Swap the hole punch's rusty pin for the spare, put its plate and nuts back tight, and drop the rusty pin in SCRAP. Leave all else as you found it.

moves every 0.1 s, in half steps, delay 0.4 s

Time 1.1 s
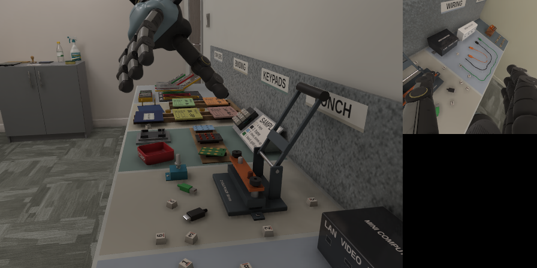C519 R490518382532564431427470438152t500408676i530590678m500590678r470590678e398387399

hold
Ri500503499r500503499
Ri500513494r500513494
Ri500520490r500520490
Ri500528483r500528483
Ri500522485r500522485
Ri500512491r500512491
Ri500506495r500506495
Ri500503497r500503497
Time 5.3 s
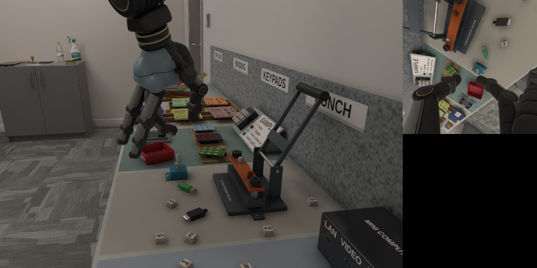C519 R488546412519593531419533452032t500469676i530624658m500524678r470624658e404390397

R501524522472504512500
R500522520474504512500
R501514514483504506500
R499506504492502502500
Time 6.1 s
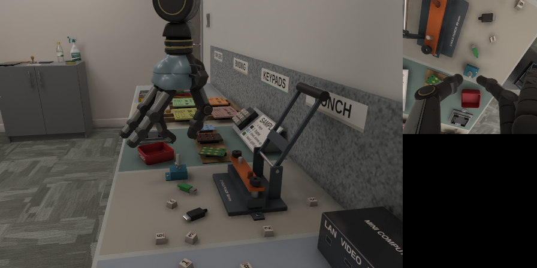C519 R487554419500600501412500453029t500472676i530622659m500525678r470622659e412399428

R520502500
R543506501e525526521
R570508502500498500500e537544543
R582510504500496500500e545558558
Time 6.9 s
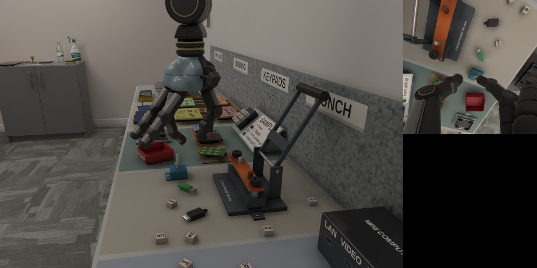C519 R495555419500600500412500453029t500473676i530622659m500525678r470622659e416404433

R542520504
R529516502
R515510501
hold
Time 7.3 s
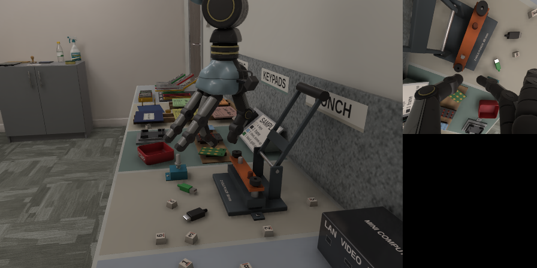C519 R513558420499600500412499452029t500473676i530622659m500525678r470622659e426418444

hold
hold
hold
R500508498
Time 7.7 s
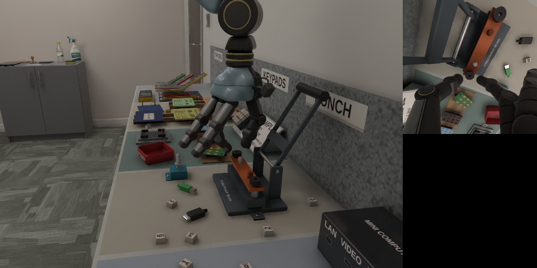C519 R520562421500600500413499451029t500473676i530622659m500525678r470622659e430424445

R501516496
R501520496500502500500
R500516498
R491508496
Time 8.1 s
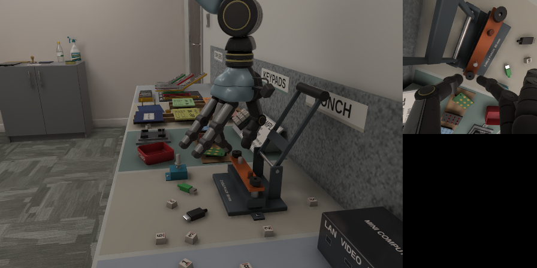C519 R520562421500600500413500451029t500473676i530622659m500525678r470622659e430424445

R485502495
R480498502
R478498513
R474500513t500503499
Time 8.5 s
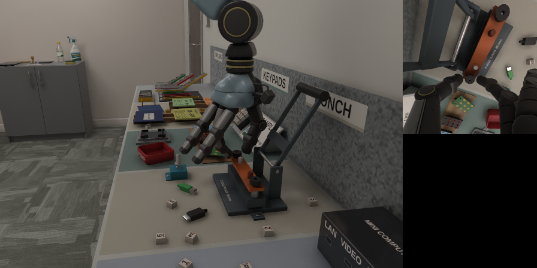C519 R520565420500600500412500452029t500473676i530622659m500525678r470622659e432425445

R478500511
R517500521t500506498
R556500533t500506498
R549502521t500503499
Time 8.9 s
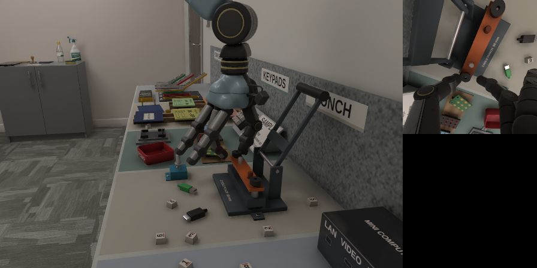C519 R517565421500600500412500452033t500469677i530622659m500525678r470622659e430423445

R515500493t500500501
R498498472t500499501
R503500467
R514500471
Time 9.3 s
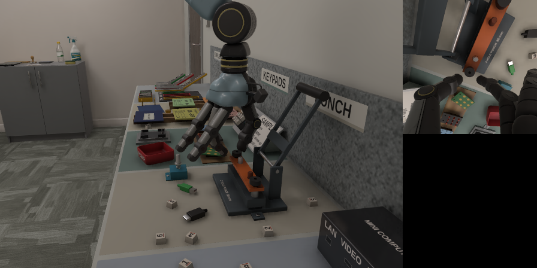C519 R521565426500600500412500452030t500473675i530622659m500526678r470622659e431427448

R513500475m500496500
R492500473m500495499
R468500474m500494499
R466498493m500497499
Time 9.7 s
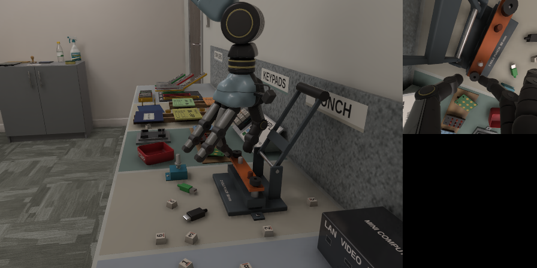C519 R521565422500600500412500452033t500473676i530622659m500528679r470622659e432427446

R481498516m500499500
R485502526m500501500
R480500522t500504498m500502500
R474500513t500504498
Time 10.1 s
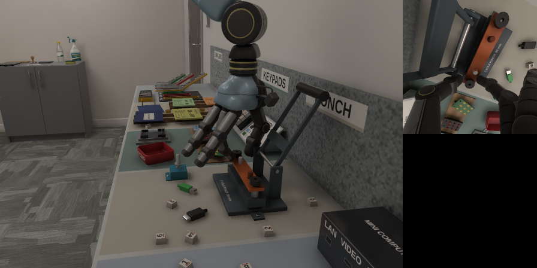C519 R520565417500600500412500452029t500472676i530622659m500525678r470622659e432426444

R478500511t500506498
R517500521t500507498
R555500532t500507498
R549502519t500503500
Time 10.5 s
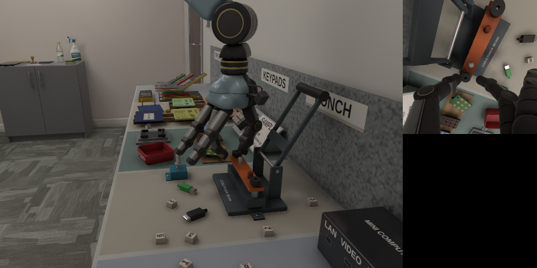C519 R516565421500600500412500452033t500469677i530622659m500524678r470622659e430424446

R515500493t500499501
R498498472
R503500467m500498500
R514498471
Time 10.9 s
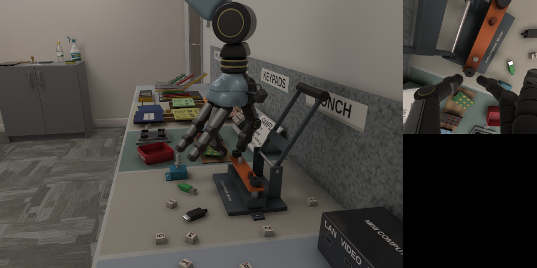C519 R519565425500600500412500452028t500474675i530622659m500525678r470622659e430426448

R514498477t500499500m500496500
R493500475
R468500476m500494499e490474482
R466498493e486474491
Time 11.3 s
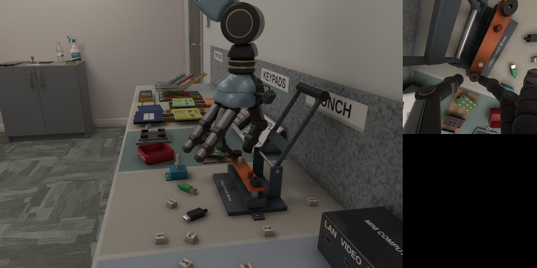C519 R521565422500600500412500452032t500473676i530622659m500528678r470622659e432427447

R480498514m500499500e489486504
R485502526m500501500e489494515
R479500525t500504499m500502500e487492515
R473500516t500504499e486490509
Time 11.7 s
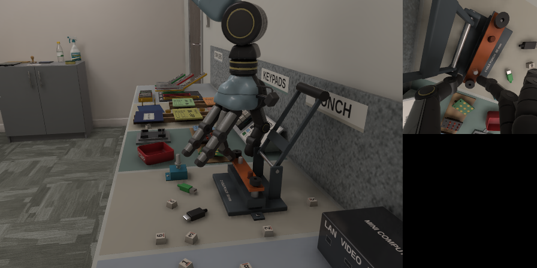C519 R519565417500600500412500452029t500472676i530622659m500524678r470622659e432424443

R478500513t500506499e489492506
R517500523e506514511
R555500532t500507498e525538513
R549504519t500503499e522532506
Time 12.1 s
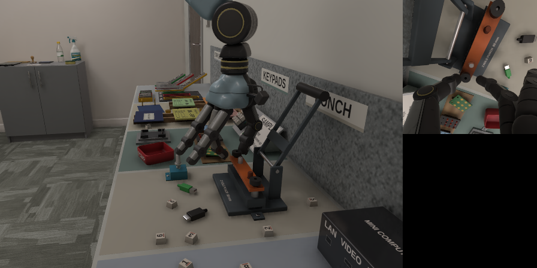C519 R517565421500600500412500452032t500469677i530622659m500524678r470622659e430423445

R515502493t500499500e509510494
R499498474e503496487
R503500467m500498500e507496484
R512500471e511502483
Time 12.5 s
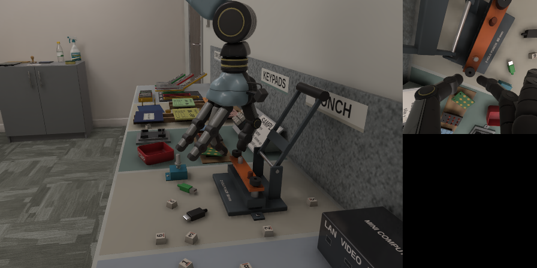C519 R519565425500600500412500452029t500473676i530622659m500526678r470622659e431425447

R513500475m500495499e511506485
R493500475e500494488
R468500476m500494499e488478490
R466498493e484478499
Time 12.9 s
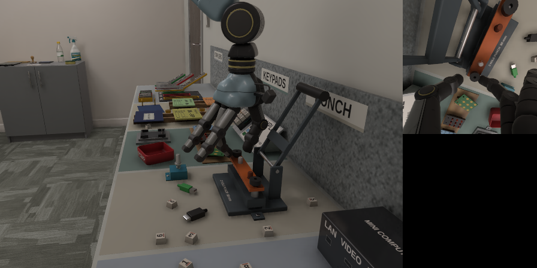C519 R521565422500600500412500452032t500473675i530622659m500529679r470622659e432427446

R482498512m500501500e489490508
R493500518e494498509
R494500511e497500505
Rt500504499e500502502
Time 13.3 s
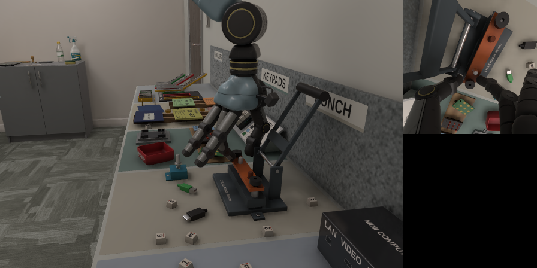C519 R520565417500600500412500452028t500473676i530622659m500524678r470622659e433425443

hold
R496500501t500505499
R489500508t500505499
R482500514t500506499
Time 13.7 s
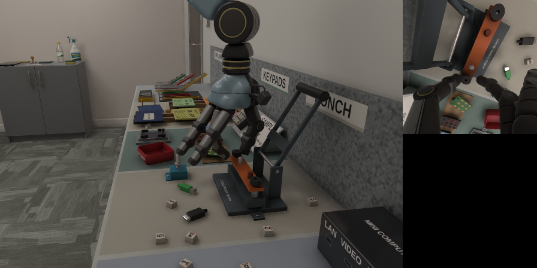C519 R518565419500600500412500452032t500469676i530622659m500525678r470622659e431424444

R474500513
R478500511t500507499
R517500521t500508498
R555500532t500507498
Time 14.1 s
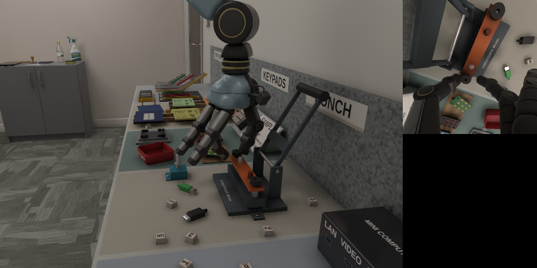C519 R517565420500600500412500452032t500470676i530622659m500525678r470622659e430424445

R549502519t500502499
R514502491t500498500
R498498472t500496501m500498500
R503500467
